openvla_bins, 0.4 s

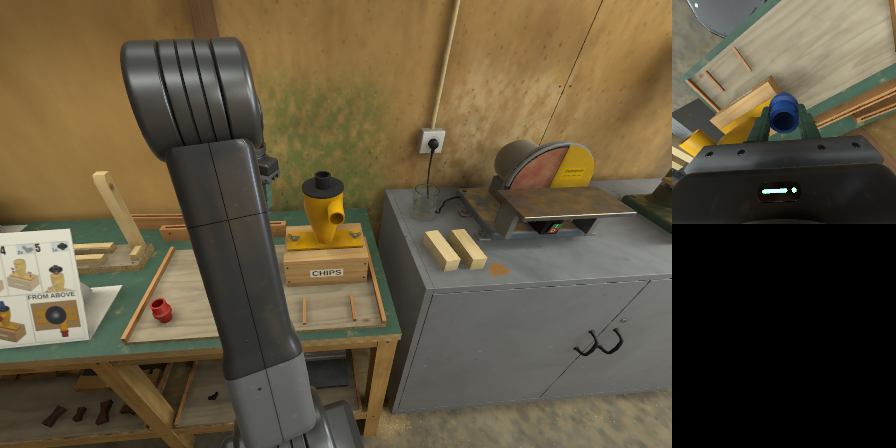R -194 -57 754, -1 79 61, -92 -24 30, 36. Base. Camera 729, 0 -80 -61

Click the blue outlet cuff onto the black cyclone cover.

179 72 117 128 132 130 2 128 128 128
